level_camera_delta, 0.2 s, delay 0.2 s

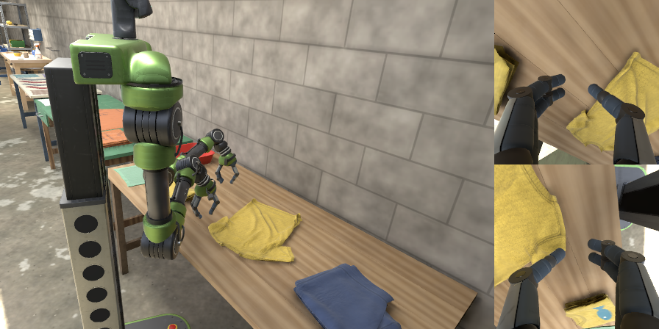R -126 722 1145, 0 100 0, -88 0 -47, 34, tips 0 -26 145, 12 25 146, -12 25 146. L -55 723 1466, 0 100 0, 98 0 -18, 34, tips 0 26 145, 12 -25 146, -12 -25 147. Base. Camera 850, 3 39 92, 100 -7 0

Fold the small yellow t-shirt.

R501500500t500500500i500500500m500500500 L500500499500500500501t500500500i500500500m500500500 B505587375
